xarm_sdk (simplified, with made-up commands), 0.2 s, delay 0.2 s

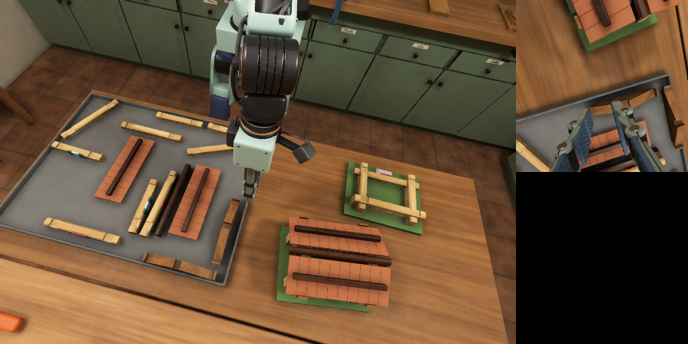R 606 141 180, 11 1 -99, 99 -1 11, 29. Base. Camera 847 174 671, -49 -5 -87, -23 97 8
arm.set_servo_cartesian([606.4, 140.6, 180.4, 173.8, -0.4, 89.3])
arm.set_gripper_position(179)
base.move(0.0, 0.0, 0.0)

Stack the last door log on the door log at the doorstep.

arm.set_servo_cartesian([642.6, 24.2, 180.3, 171.2, -0.1, 89.5])
base.move(0.0, 0.1, 0.0)
